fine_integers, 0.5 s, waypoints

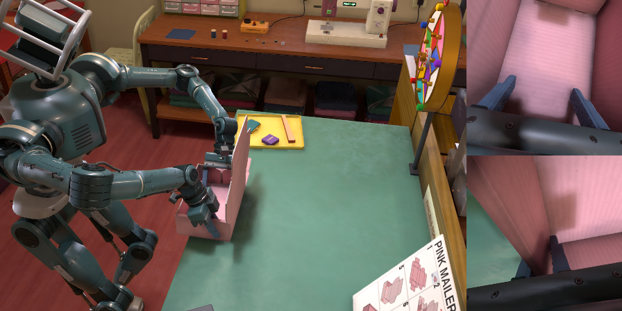R 530 -127 891, 41 0 -91, -1 100 -1, 20. L 495 59 879, 1 -58 -81, -100 1 -1, 88. Base. Camera 764 -1011 1848, -16 78 -60, 98 20 -1
52969,-12692,89117,-225,27205,-91,1951,49483,5902,87869,18582,-18762,6120,8824,0,0,0

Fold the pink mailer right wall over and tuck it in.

53103,-13405,88610,-194,27126,-964,951,49111,5834,85266,18449,-18714,6245,8814,-8,-15,-4
